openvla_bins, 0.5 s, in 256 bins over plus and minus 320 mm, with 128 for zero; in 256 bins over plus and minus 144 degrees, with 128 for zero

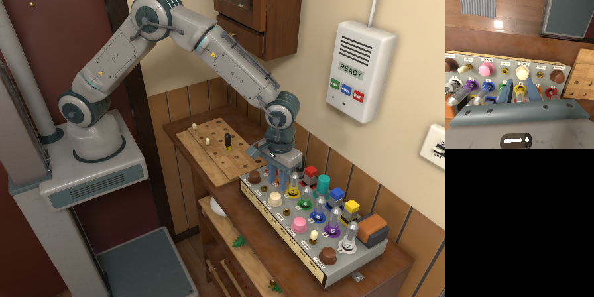R 147 91 901, 5 79 60, -64 -44 63, 28. Base. Camera 776, -5 -79 -61

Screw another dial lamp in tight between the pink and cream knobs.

101 106 171 126 91 99 66 128 128 128
